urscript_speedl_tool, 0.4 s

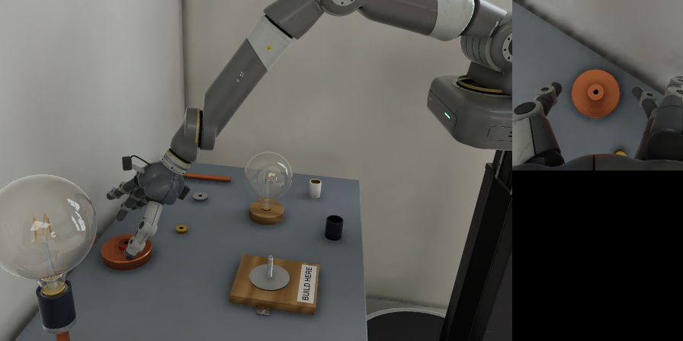R -262 591 897, -56 80 -22, -36 0 93, 128, tips 0 -77 176, 30 122 159, 0 74 178, -30 122 159. Base. Camera 656, 2 44 90, 100 -4 0

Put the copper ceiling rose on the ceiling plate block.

speedl(in_tool([-0.050, -0.001, 0.065, 0.00, 0.00, 0.00]), a=5)
rq_move(61)
set_thumb([0.000, 0.013, 0.003])
set_index([0.000, -0.004, 0.001])
set_middle([0.000, -0.022, 0.004])
set_ring([0.000, -0.004, 0.001])
set_base([0.000, 0.000, 0.000])
